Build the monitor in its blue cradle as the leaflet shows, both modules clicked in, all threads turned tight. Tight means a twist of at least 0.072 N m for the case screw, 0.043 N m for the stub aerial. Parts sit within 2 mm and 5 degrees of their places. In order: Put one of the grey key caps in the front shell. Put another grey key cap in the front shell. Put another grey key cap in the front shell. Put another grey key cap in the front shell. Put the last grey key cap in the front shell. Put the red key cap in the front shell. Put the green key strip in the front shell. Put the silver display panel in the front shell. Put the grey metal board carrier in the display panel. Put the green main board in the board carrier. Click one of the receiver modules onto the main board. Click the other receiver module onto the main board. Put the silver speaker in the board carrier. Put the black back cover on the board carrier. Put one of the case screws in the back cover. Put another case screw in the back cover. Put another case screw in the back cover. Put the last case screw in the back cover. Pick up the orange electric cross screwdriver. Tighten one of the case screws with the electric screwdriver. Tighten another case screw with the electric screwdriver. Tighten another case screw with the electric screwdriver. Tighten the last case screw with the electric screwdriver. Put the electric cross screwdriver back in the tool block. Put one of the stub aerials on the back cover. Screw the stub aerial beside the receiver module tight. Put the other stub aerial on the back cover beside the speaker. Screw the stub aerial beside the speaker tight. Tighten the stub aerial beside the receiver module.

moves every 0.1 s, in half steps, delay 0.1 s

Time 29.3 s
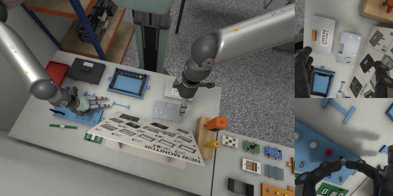C570 R419684305514599506591485538006t500487629i523592638m500510631r477592638e374574354 L533650308500600500492500400126t500576645i523426647m500426647r477426647e597545316

R557472551500520500500i500499501r500499501e490494509
R570490564500526500500e495506505
R573496568500528500500i500499501r500499501e500516502
R575498569502528500500i500502498r500502498e502516500
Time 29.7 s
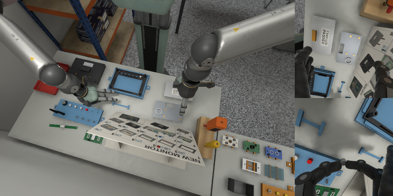C570 R433681317515599503597485521006t500487629i523591639m500510631r477591639e372574356 L533649308500600500492500400126t500576645i523426647m500426647r477426647e597544316

R573500568502528500500
R575498569500528500500i500502499r500502499
R577498569500528500500i500497501r500497501
R577500569500528498500i500497502r500497502
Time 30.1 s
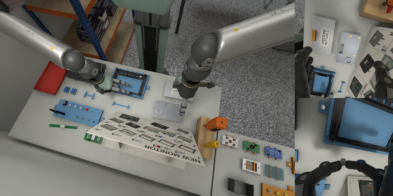C570 R450681332515599500599485500006t500487629i523592638m500510631r477592638e376579354 L533650308500600500492500400126t500576645i523426647m500426647r477426647e597545316

R575500569500528500500
R575498569500528500500i500499501r500499501e551524464
R575498567500528500500e563524459
R573504568500528500500e573534461
